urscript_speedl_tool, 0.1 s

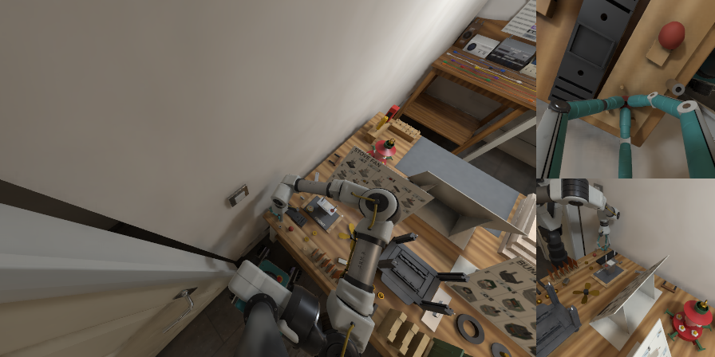R 56 999 290, 0 100 0, -74 0 -68, 7, tips 0 -9 199, 9 5 199, -9 5 199. Base. Camera 1023, 0 88 47, 100 0 0

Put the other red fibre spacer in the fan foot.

speedl(in_tool([0.035, -0.058, -0.151, 0.00, 0.00, 0.09]), a=5)
rq_move(255)
set_thumb([0.000, 0.000, 0.000])
set_index([0.000, 0.000, 0.000])
set_middle([0.000, 0.000, 0.000])
set_base([0.000, 0.000, 0.00])
